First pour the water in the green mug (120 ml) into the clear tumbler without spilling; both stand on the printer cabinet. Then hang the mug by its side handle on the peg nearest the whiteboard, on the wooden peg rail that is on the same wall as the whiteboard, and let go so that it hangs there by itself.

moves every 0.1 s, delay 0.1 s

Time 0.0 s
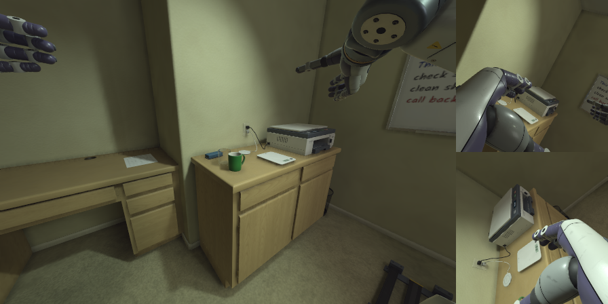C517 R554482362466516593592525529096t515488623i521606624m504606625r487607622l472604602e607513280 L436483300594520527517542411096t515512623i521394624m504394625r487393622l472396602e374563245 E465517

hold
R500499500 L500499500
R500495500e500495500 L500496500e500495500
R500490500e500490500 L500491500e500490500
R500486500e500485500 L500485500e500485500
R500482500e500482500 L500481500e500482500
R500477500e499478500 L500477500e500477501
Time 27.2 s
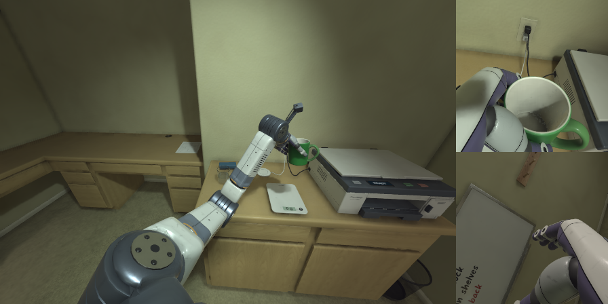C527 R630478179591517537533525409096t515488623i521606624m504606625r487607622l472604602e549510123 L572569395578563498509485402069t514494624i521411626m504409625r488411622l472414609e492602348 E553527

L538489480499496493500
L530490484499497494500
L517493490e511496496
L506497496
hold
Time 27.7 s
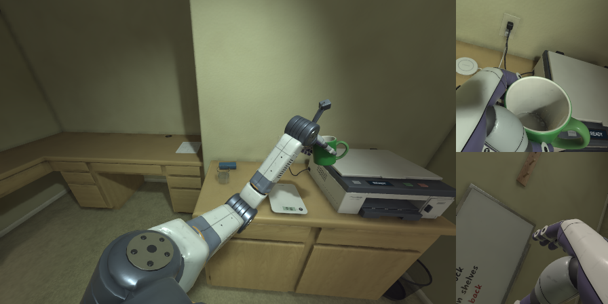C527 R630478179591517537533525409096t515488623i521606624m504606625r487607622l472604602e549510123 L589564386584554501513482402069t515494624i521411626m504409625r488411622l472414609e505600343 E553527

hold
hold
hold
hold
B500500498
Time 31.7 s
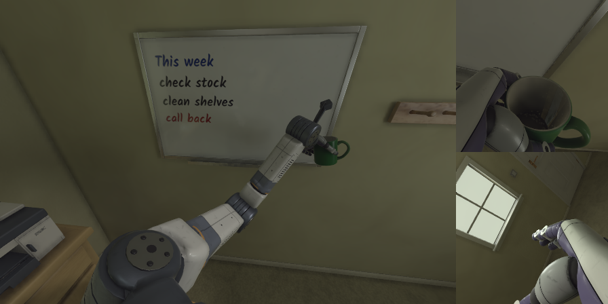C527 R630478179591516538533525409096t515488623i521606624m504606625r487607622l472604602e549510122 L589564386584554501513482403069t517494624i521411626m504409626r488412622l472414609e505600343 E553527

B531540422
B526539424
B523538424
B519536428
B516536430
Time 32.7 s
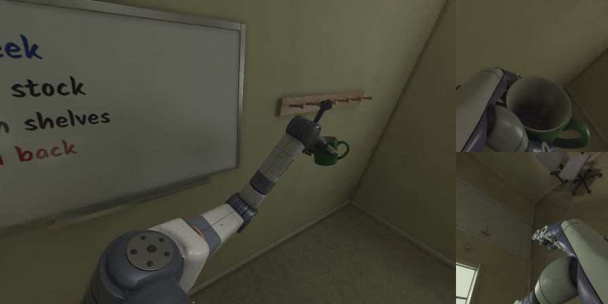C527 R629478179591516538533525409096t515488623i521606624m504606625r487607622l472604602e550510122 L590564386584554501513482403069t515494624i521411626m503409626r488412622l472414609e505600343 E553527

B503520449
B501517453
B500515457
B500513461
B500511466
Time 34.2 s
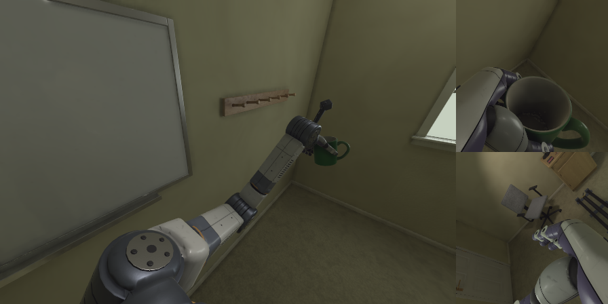C527 R630478179591517537533525409096t515488623i521606624m504606625r487607622l472604602e549510123 L589564386584554501513482403069t515494624i521411626m503409626r488412622l472414609e505600344 E553527

hold
hold
L485496508500496498500
L469494517500493496500
L457491524501489494500
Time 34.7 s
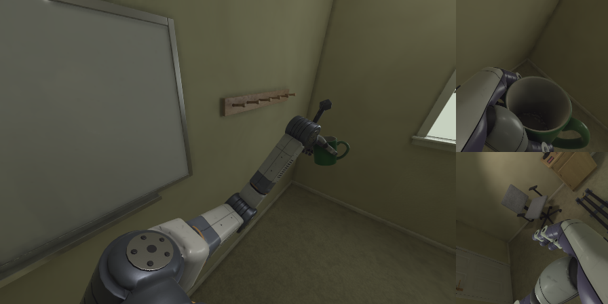C527 R630478179591517537533525409096t515488623i521606624m504606625r487607622l472604602e549510123 L589564386584554501513482403069t515494624i521411626m503409626r488412622l472414609e504601344 E553527

L454490526501488493500
L454490527501486492500
L456490526501485491500e478507505
L459490525501484491500
L461490523501483491500
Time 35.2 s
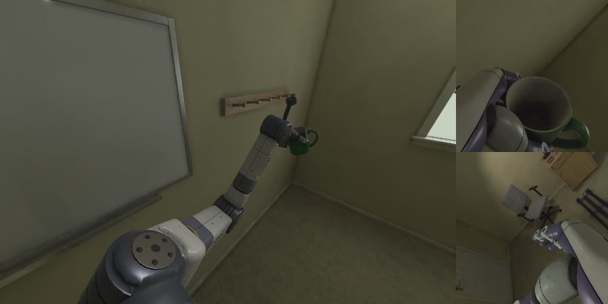C527 R629478179591516537533525409096t515488623i521606624m504606625r487607622l472604602e550510122 L568559399588543520531480407069t515494624i521411626m503409626r488411622l472414609e493605346 E553527

L464490521501483491500
L467491519501483491500t502457491m502514499r500506500
L471490517501484491500
L474490516501484491500e497501500
L476491515501483490500e499500500
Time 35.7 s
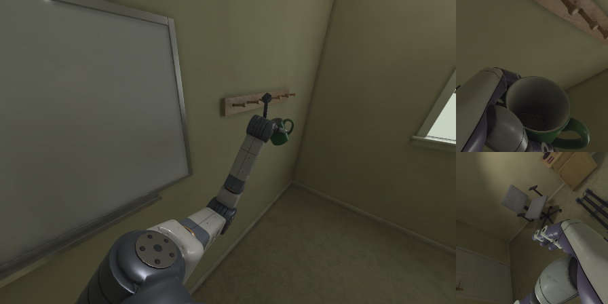C527 R630478179591516537533525409096t515488623i521606624m504606625r487607622l472604602e549510122 L547553413583527549555475421069t514494624i521411626m504409626r487411622l472414609e489607346 E553527

L478492514501483491500
L480492513501483491500
L482491512502483491500
L484492510502483491500
L486492510501484491500
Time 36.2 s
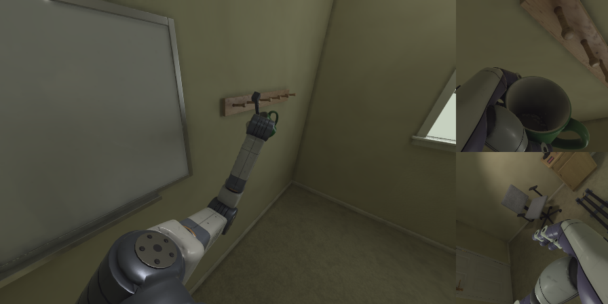C527 R630478179591516537533525409096t515488623i521606624m504606625r487607622l472604602e549510122 L535549421568513572571466439069t514494624i521411626m504409626r487411622l472414609e490607346 E553527

L487492509501484490500
L489492509501484490500
L490492508501483491500e512490501
L491492508501483491500t504458491m501514498e511489502
L492492507501484491500
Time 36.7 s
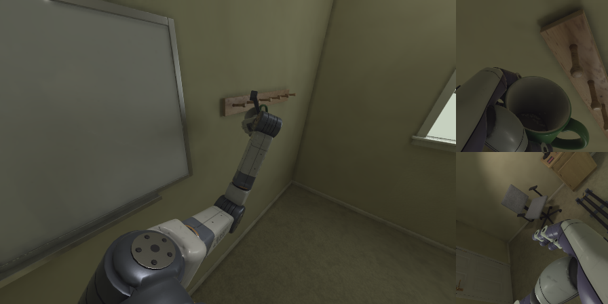C527 R630478179591516537533525409096t515488623i521606624m504606625r487607622l472604602e549510122 L528545427546503589579454460069t514494624i521411626m504409626r487411622l472414609e496604346 E553527

L493493506501485491500
L494493505501486492500
L496494504501488493500
L498496502501493496500
hold
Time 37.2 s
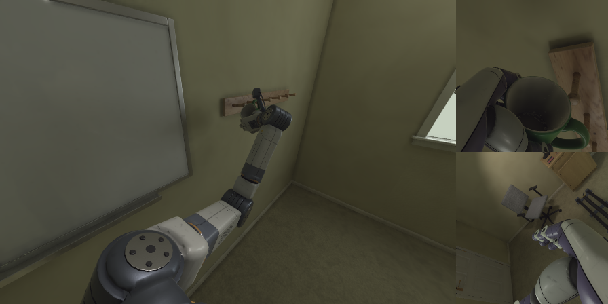C527 R630478179591516537533525409096t515488623i521606624m504606625r487607622l472604602e549510122 L523541430521496598580443480069t515494624i521411626m504409625r487411622l472414609e503597346 E553527

hold
hold
hold
hold
L499499500t505457491
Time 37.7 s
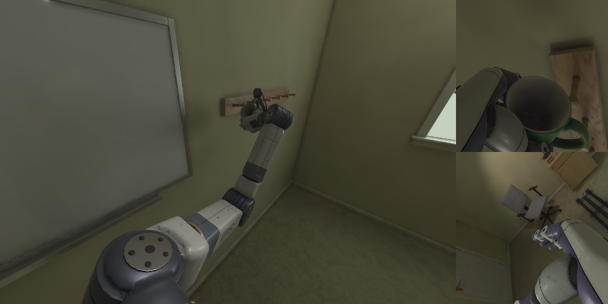C527 R630478179591516537533525409096t515488623i521606624m504606625r487607622l472604602e549510122 L523541430519495598579442482069t515494624i521411626m504409625r487411622l472414609e503597346 E553527

hold
hold
hold
L496502505500499499500
L493504510
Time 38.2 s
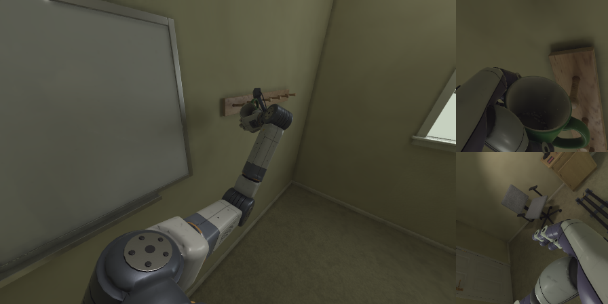C527 R630478179591516537533525409096t515488623i521606624m504606625r487607622l472604602e549510122 L523541431519495598579442482069t516494624i521411626m504409625r487411622l472414609e503597346 E553527

L490505514499500499500
L489504514
L489503513
L490502511e491499505
L490501509
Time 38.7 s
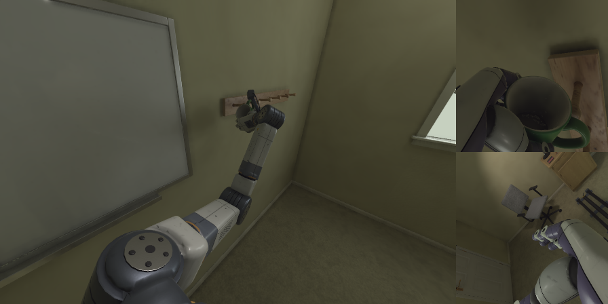C527 R630478179591516537533525409096t515488623i521606624m504606625r487607622l472604602e550510122 L518543437519496598579441483069t516494624i521411626m504409625r487412622l472414609e501597348 E553527

L490501508
L490501508
L491501508
L491501507t502457491m500514499r501506500
L491501507
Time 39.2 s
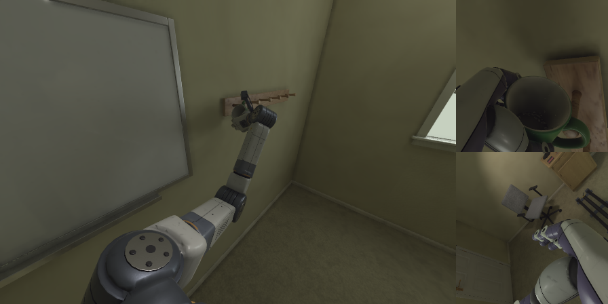C527 R630478179591516537533525409096t515488623i521606624m504606625r487607622l472604602e550510122 L513544442519496598579441483069t516494624i521411626m504409625r487412622l472414609e497597349 E553527

L491501507
L491501507
L492502507
L493503506
L495504505
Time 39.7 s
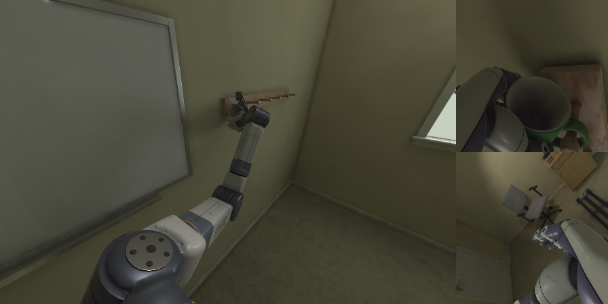C527 R630478179591516537533525409096t515488623i521606624m504606625r487607622l472604602e550510122 L509546446519496598579441483069t515494624i521411626m504409626r487411622l472414609e495597350 E553527

L496503503
L498502501
hold
hold
Lt502467495i499518499m501511499r501505500
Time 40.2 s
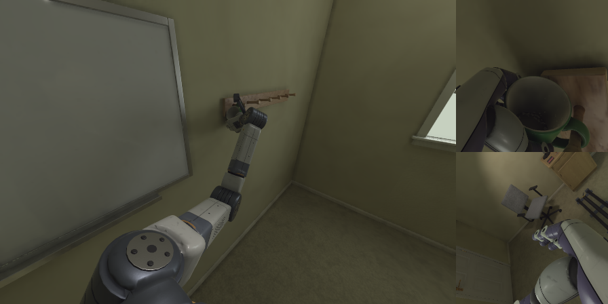C527 R630478179591516537533525409096t515488623i521606624m504606625r487607622l472604602e549510122 L507547447519496598579441482069t515494624i521411626m504409626r488411622l472414609e493598350 E553527

Lt500489500i499506500m500504500r500502500
Lt500501500i500499500m500499500r500499500l500499500
Lt500503500i500497500m500497500r500497500l500498500
Lt500504500i500495500m500495500r500495500l500497500
Lt500516499i500485499m500485500r500484500l500487495
